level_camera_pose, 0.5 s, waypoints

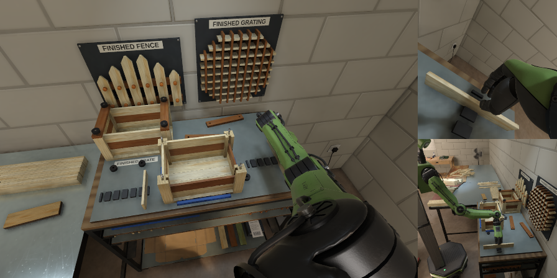R 325 679 572, 4 100 -1, 99 -4 16, 13, tips 15 33 124, 23 61 126, 6 61 125, -10 40 66. Base. Head -35 47. Camera 1616, 0 73 68, 100 0 0
R581670393504600499599496516013t500500500i500500500m500500500r500500500 B500500500 E500500

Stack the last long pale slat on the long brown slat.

R581680392500600499599500517013i500501500r500500501
